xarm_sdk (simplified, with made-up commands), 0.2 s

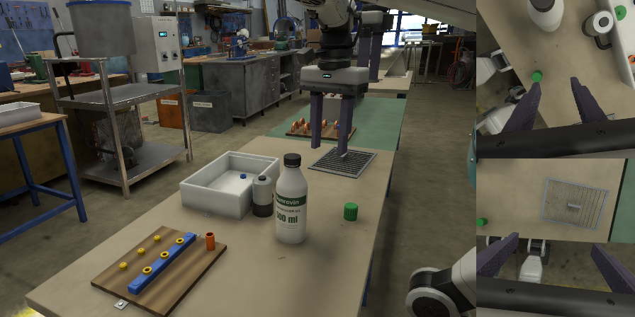R 381 -221 274, 0 0 -100, 0 -100 0, 128. L 392 55 169, 0 0 -100, 98 -21 0, 53. Base. Camera 190 714 409, 52 -77 -37, -84 -54 -5
right.set_servo_cartesian([381.0, -221.0, 274.3, -180.0, 0.0, 0.0])
right.set_gripper_position(850)
left.set_servo_cartesian([391.7, 55.1, 168.6, 179.9, -0.2, 77.7])
left.set_gripper_position(351)
base.move(0.0, 0.0, 0.0)

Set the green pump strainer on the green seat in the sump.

right.set_servo_cartesian([381.1, -220.9, 274.4, -180.0, 0.0, 0.0])
left.set_servo_cartesian([375.8, 53.8, 143.6, 179.9, -0.2, 94.2])
base.move(-0.2, 0.0, 0.0)
